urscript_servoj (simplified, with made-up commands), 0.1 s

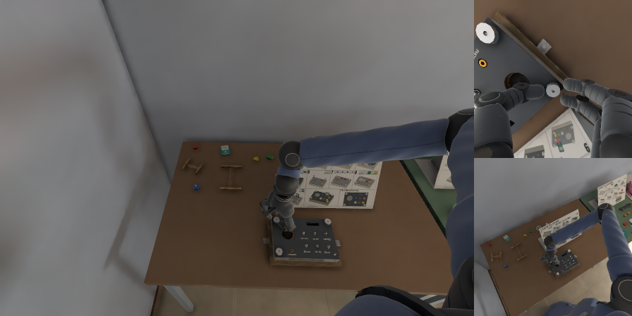R joints 67 53 -101 119 -69 -27 127, 529 -281 58, 0 0 -100, 91 42 0, 28, tips 0 -26 158, 15 26 160, -15 24 161. Torso joints 908. Base. Camera 134 -26 923, 66 -15 -74, -23 -97 0
servoj([1.1612, 0.9296, -1.7660, 2.0690, -1.2071, -0.4656, 2.2175])
rq_move(208)
set_thumb([0.000, -0.026, 0.158])
set_index([0.015, 0.026, 0.160])
set_middle([-0.015, 0.024, 0.161])
set_torso([0.908])
set_base([0.000, 0.000, 0.0000])

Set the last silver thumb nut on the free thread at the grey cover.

servoj([1.1644, 0.9301, -1.7645, 2.0723, -1.2118, -0.4632, 2.2205])
rq_move(210)
set_index([0.015, 0.024, 0.160])
set_middle([-0.015, 0.023, 0.161])
set_base([0.000, 0.000, 0.0001])
